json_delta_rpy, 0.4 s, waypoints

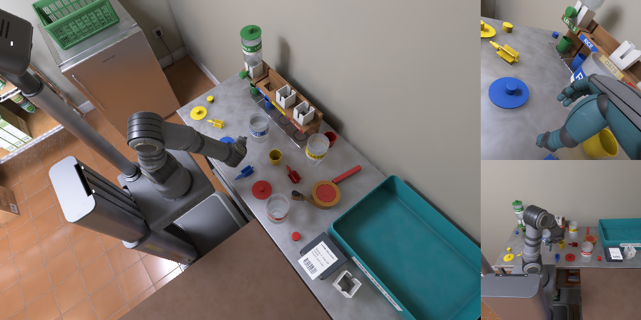R 345 -30 115, -12 22 -97, 87 49 0, 56, tips 13 5 105, 18 73 105, 4 74 105. Base. Camera 136 -537 1082, 17 42 -89, 81 -58 -12

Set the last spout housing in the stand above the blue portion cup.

{"arm": {"position": {"x": -0.4, "y": 0.2, "z": 0.2}, "rotation": {"roll": -0.1, "pitch": 0.0, "yaw": 0.0}, "thumb": {"thumb_x": 0.1, "thumb_y": 0.1, "thumb_z": 0.0}, "index": {"index_x": 0.0, "index_y": 0.1, "index_z": 0.0}, "middle": {"middle_x": 0.0, "middle_y": 0.2, "middle_z": 0.0}}, "base": {"forward": 2.4, "left": -45.6, "turn_left": 0.0}}
